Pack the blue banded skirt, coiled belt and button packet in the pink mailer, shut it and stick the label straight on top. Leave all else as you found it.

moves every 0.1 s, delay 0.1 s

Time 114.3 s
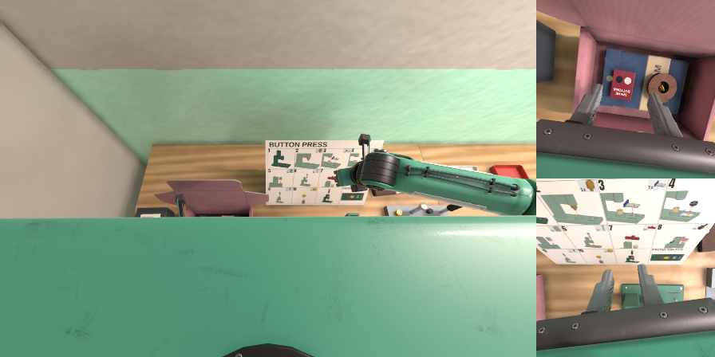C565 R560665331494593537599500516032e646595275 L441695296500595530600500499061e423639188

hold
hold
B497500503
B488501510
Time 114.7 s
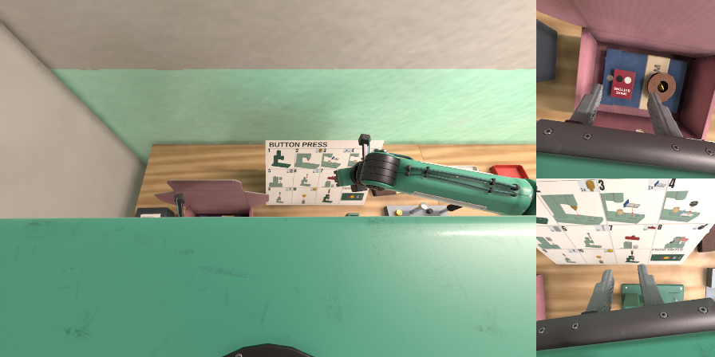C565 R560665330494593537599500516032e647595275 L441695296500595530600500499061e423639188

B474501520
B460501531
B450501539
B442501545
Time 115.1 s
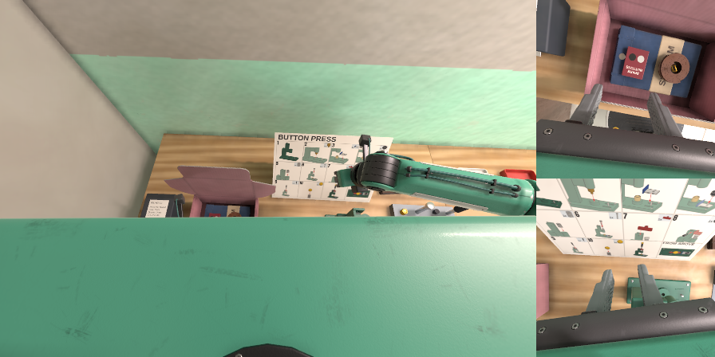C565 R560665329494593537599500516032e647594273 L441695295500596530600500499061e423639186

B438501549
B436500551
B439500549
B445501544
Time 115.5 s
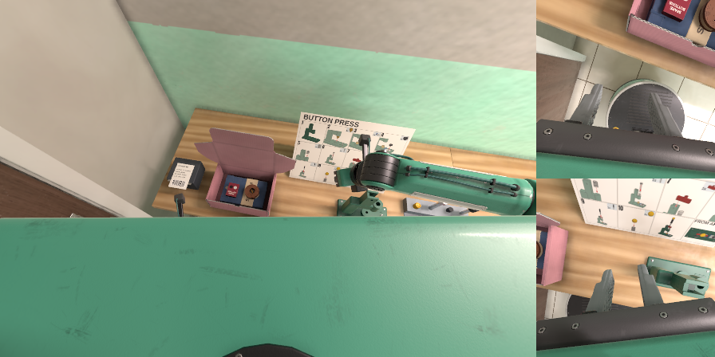C565 R560665331494593537599500516032e647595276 L441695296500595530600500499061e424639189

B454501537
B465501528
B478501518
hold
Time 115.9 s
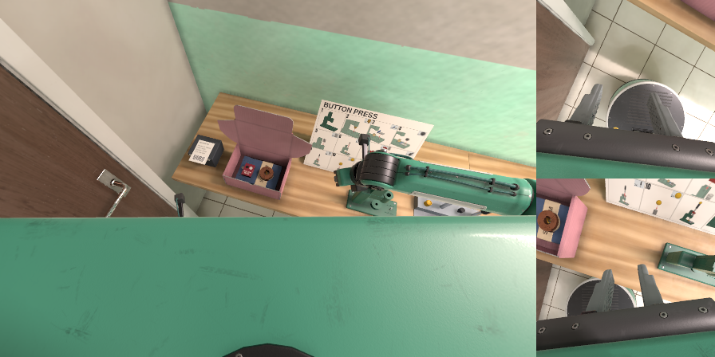C564 R560665331494593537599500516032e647595277 L441695297500595530600500499061e423639191

hold
R500501504500500500513 L500500504500501500496 B500500500
R498499504500498500500 L503496507500503500500
R496497502499496499500 L506490510500506501496
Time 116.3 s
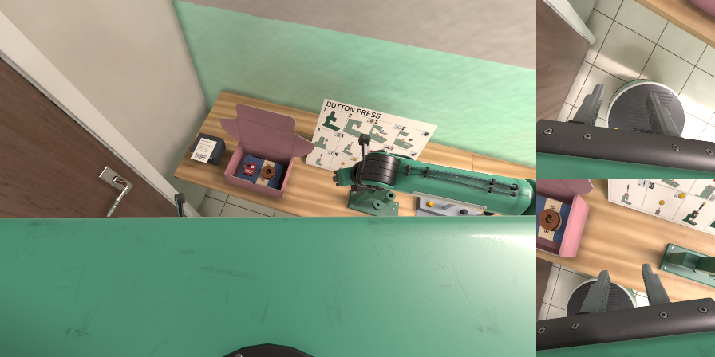C565 R560665331494593537599500517045e646595274 L441694297501595530600500497057e422640188

R494496504499494499500 L510483520500511502500
R493497509498493499500 L513479530500516502500
R493498514498491498500 L516477537500518502500
R492498516498490498500 L518476538499519502500
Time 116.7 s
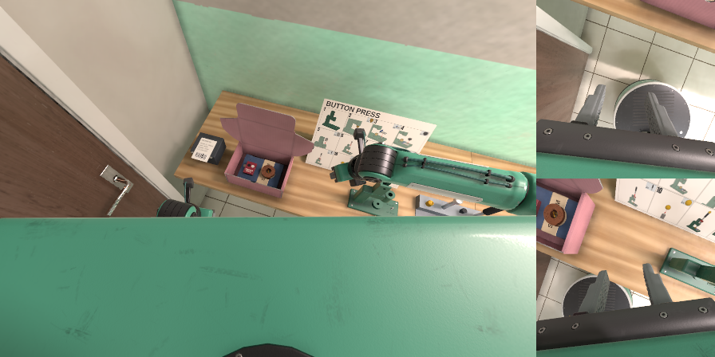C565 R558664336492594534596498527045e645595280 L447686309504595529597503477053e418646205

R491497515498489498500 L519475537500519502500
R491496514497488498500 L520475536500519502497
R491495514497488498500 L521475535500519501500
R491496516498488498500 L520474536500519501500
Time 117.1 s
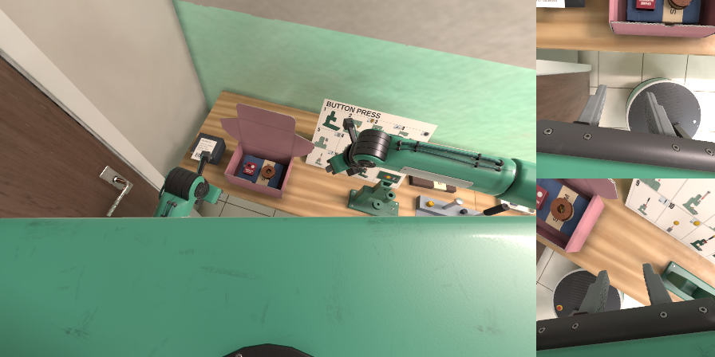C565 R554663342490595528590497543045e641594286 L456676325509596527587506450050e415651229

R491496516498488498500 L520475537500519502500
R491496516497488498500 L520475538501519502500
R491496516497488498500 L520475537501519502500e507496557
R491496516498488498500 L520474536500519502500e509492557
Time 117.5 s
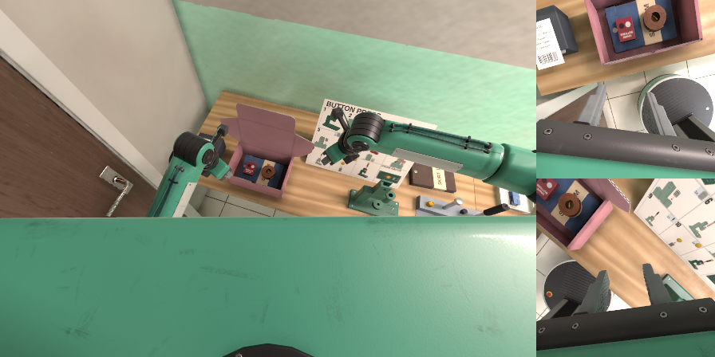C565 R551662349488597523581497559045e637594292 L464666341513596524569508428050e416651253

R491496516498488498500 L520474536500519503500e509489557
R492496516497488498500 L519475536500519503500
R491496516497488498500 L518477536500518503500
R491495516498489497500 L518477536500518503500
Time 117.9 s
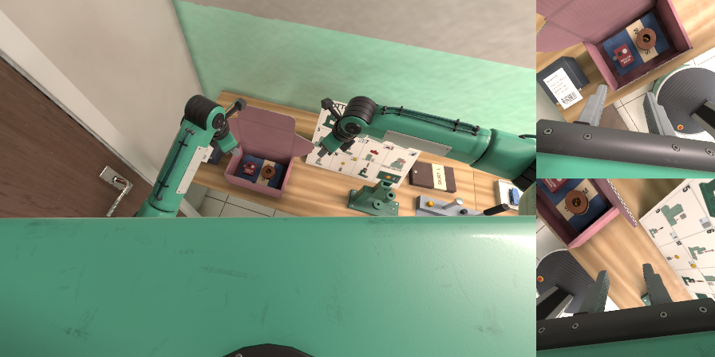C565 R547661356487598517569497572045e632593299 L473655357515597519546510412050e420645277

R491496515498489498500 L519478535499518503500
R491496515498488498500e486494518 L519478534499518504500
R492496516498488498500 L518480533499519505500
R491495516498488498500 L518482532499519505500
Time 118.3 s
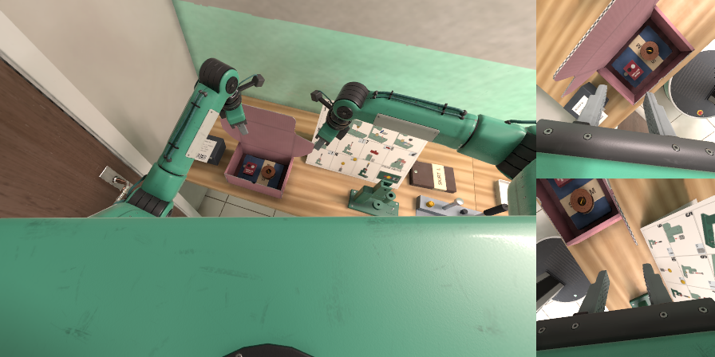C565 R543659364488599510554498584045e627591306 L482646374513598513516510402050e425634297

R492496516497488498500 L517485531498518505500
R491496516497488498500 L517487530498518505500
R492500514498490498500 L518489529497517505500
R493505512499491498500 L518491527497517505500
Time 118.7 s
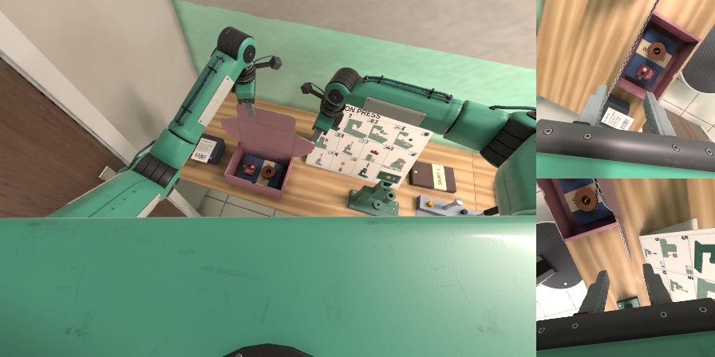C565 R540659371489599505539500592045e620590312 L490642387507600505489506401050e432620312

R494508508499493498500 L517493524497517505500
R495509506499495499500 L515495521497515505500
R496510503 L512496516498511504500
R497511500500499500500 L508497510499508503500
